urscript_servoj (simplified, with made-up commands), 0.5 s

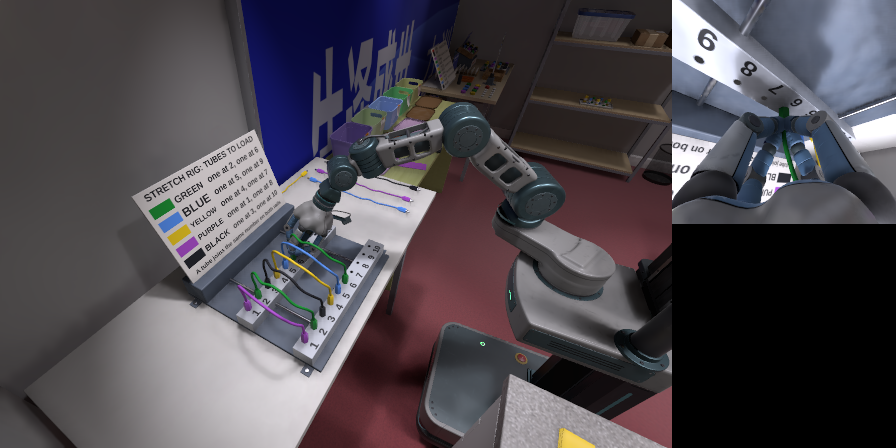R joints 29 -51 47 74 -11 30 -56, 742 200 888, 38 33 -86, 0 93 36, 2, tips 0 -9 158, 11 0 157, 0 12 159, -14 0 159. Torso joints 560. Base. Camera 384 711 1515, 31 -69 -66, -91 -42 1
servoj([0.4980, -0.8831, 0.8118, 1.2890, -0.1926, 0.5289, -0.9708])
rq_move(251)
set_thumb([0.000, -0.009, 0.158])
set_index([0.011, 0.000, 0.157])
set_middle([0.000, 0.012, 0.159])
set_ring([-0.014, 0.000, 0.159])
set_torso([0.560])
set_base([0.000, 0.000, 0.0000])

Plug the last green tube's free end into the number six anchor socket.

servoj([0.4876, -0.8723, 0.7869, 1.2839, -0.1948, 0.5760, -0.9633])
rq_move(255)
set_thumb([0.000, -0.003, 0.155])
set_index([0.002, 0.000, 0.153])
set_middle([0.000, 0.001, 0.153])
set_ring([-0.001, 0.000, 0.153])
set_base([0.000, 0.000, 0.0002])
